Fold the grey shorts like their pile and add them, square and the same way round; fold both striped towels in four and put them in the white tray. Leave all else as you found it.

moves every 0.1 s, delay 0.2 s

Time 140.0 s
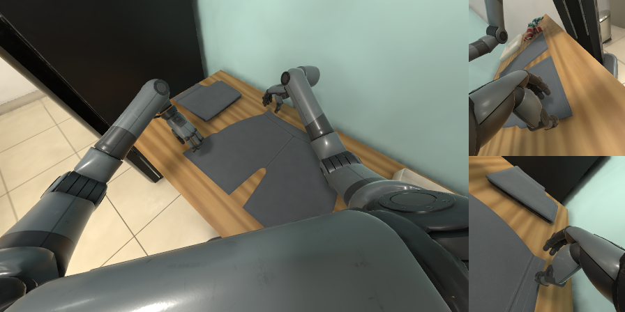C558 R546629405500600500439500580050t517513624i527580625m506580625r484581621e575597301 L452630348500600500416500554049t516486623i527421625m506420624r484419621e408587281 E488558

R498508500 L499507499499500499500
R498511501 L499509499
R497512501499500499500 L499510500499500499500
R497511500 L499510500
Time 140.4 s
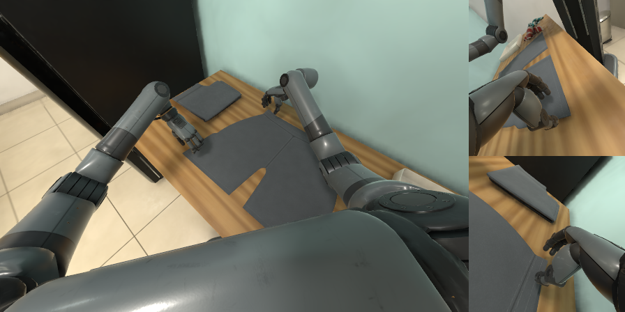C558 R546632406500600500439500579050t517513624i527580625m506580625r484581621e574598301 L452633348501600499416502553049t516486623i527421625m506420624r484419621e409588280 E488558

R497511500 L499509499499500499500
R497511500 L499508499499500498500
R498509500 L499507499
R498508500 L499506499
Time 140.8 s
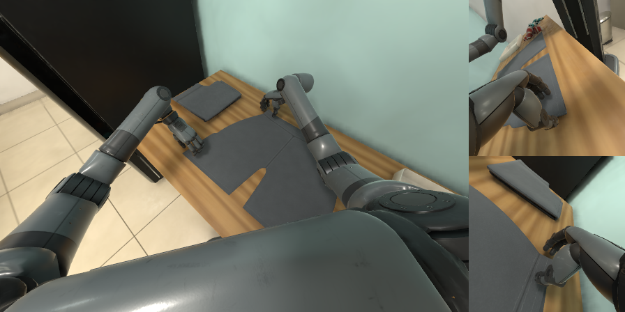C558 R544637406501600499439501579050t517513624i527580625m506580625r484581621e572598301 L451638348504600497416504553049t516486623i527421625m506420624r484419621e410589280 E488558

R499505500 L499504500
R500503500 L500503500500500499500
R500501500
hold
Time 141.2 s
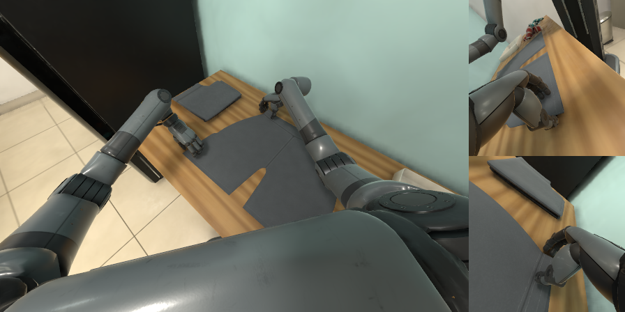C558 R544640406501600499439501579050t517513624i527580625m506580625r484581621e572599301 L451640348505600497416505553049t516486623i527421625m506420624r484419621e410589280 E488558

hold
R500501500 L500501500
R500503500 L500503500
R500503500 L500503500
R500503500 L500503500t500501500
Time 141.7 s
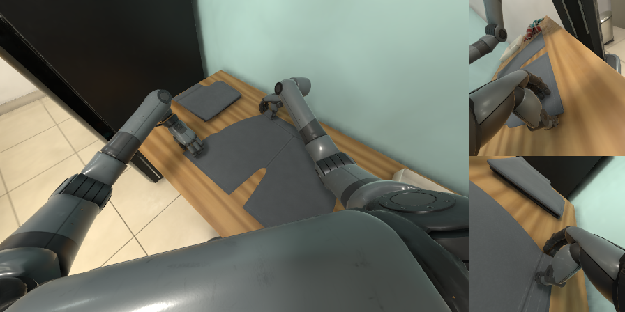C558 R544640406501600499439501579050t517513624i527580625m506580625r484581621e572599301 L451640348505600497416505553049t516486623i527421625m506420624r484419621e410589280 E488558

L500504499
hold
hold
Rt500503500i500497500m500497500r500497500 L500503500500500501500t501497500i500503500m500503500r500503500
